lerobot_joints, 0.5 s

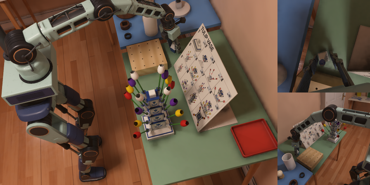R joints -14 79 5 49 -2 42 -14, 701 201 -24, 14 9 -99, 50 -87 -1, 49. Torso joints 411. Base. Camera 437 -905 1212, 1 57 -82, 97 -20 -13
{"j1.pos": -13.6, "j2.pos": 79.4, "j3.pos": 4.6, "j4.pos": 49.4, "j5.pos": -2.4, "j6.pos": 42.0, "j7.pos": -14.3, "grip.pos": 36, "t1.pos": 411.3, "forward.pos": 0.0, "left.pos": 0.0, "turn_left.pos": 0.0}

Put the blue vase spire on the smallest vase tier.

{"j1.pos": -13.4, "j2.pos": 78.9, "j3.pos": 4.8, "j4.pos": 50.5, "j5.pos": -2.4, "j6.pos": 40.8, "j7.pos": -14.4, "grip.pos": 22, "t1.pos": 411.3, "forward.pos": 0.0, "left.pos": 0.0, "turn_left.pos": 0.0}
